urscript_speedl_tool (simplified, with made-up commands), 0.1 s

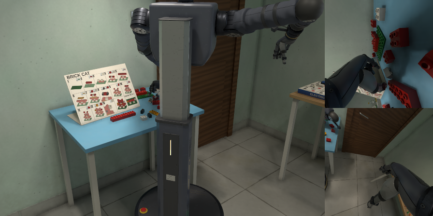R 610 349 1474, 0 100 0, -2 0 100, 96, tips 15 -12 123, 21 106 124, 4 106 125, -13 107 122, -28 104 102. L -75 678 1823, -58 62 -53, 67 0 -74, 31, tips 15 -15 125, 15 -79 126, 7 -44 75, -10 -40 66, -22 -39 60. Base. Camera 722, 0 39 92, 100 1 0

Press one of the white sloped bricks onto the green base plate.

right: speedl(in_tool([0.000, 0.000, 0.000, 0.00, 0.00, 0.00]), a=5)
right: rq_move(0)
right: set_thumb([0.000, 0.000, 0.000])
right: set_index([0.000, 0.000, 0.000])
right: set_middle([0.000, 0.000, 0.000])
right: set_ring([0.000, 0.000, 0.000])
right: set_little([0.000, 0.000, 0.000])
left: speedl(in_tool([0.000, 0.000, 0.000, 0.00, 0.00, 0.00]), a=5)
left: rq_move(172)
left: set_thumb([0.000, 0.000, 0.000])
left: set_index([0.000, 0.000, 0.000])
left: set_middle([0.000, 0.000, 0.000])
left: set_ring([0.000, 0.000, 0.000])
left: set_little([0.000, 0.000, 0.000])
set_base([0.000, 0.000, 0.00])
